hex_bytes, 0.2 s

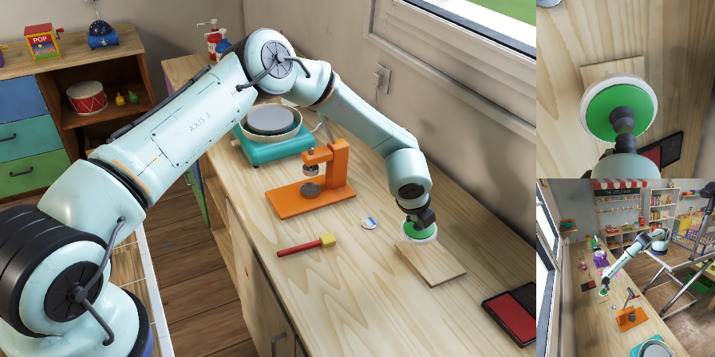R 313 719 689, 33 92 19, 79 -39 47, 0. Camera 809, -3 63 77, 100 5 0

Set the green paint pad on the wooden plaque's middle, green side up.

78F8038AF89981880CFFF
